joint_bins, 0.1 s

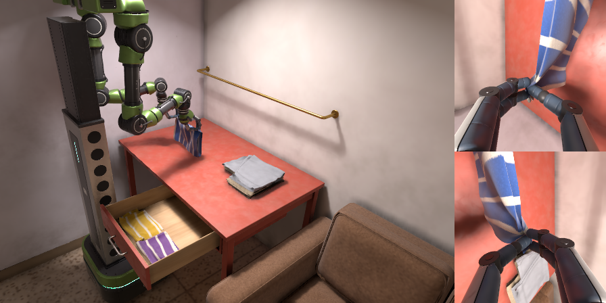R joints -14 -14 118 1 -101 16, 459 -150 995, 67 -1 -74, 74 -5 67, 0, tips 0 -8 145, 12 2 146, -12 3 146. L joints -26 -10 114 -1 -102 25, 464 81 995, 67 -1 -74, -74 0 -67, 0, tips 0 6 141, 12 -7 144, -12 -8 144. Torso joints 792. Base. Camera -534 -1519 1747, 59 65 -47, 76 -65 4

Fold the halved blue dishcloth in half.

128 128 129 128 129 128 1 128 128 128 128 128 128 128 128 128 128 128 129 128 128 128 0 128 128 128 128 128 128 128 128 128 128 128 128 128
